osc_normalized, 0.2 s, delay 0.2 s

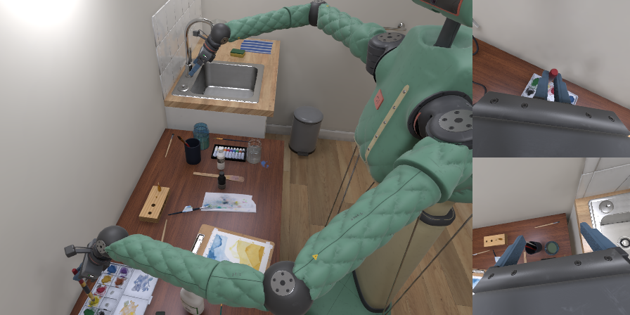R 809 -580 436, 61 -5 -79, -9 -100 0, 109. L 1094 334 191, 66 6 -75, 9 -100 0, 12. Base. Camera 635 842 1130, -2 -75 -66, -100 1 2

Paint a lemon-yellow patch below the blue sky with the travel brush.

[0.000, 0.000, 0.000, 0.000, 0.000, 0.000, -0.98, 0.002, -0.053, 0.000, 0.000, 0.000, 0.000, 1.00, 0.000, 0.000, 0.000]
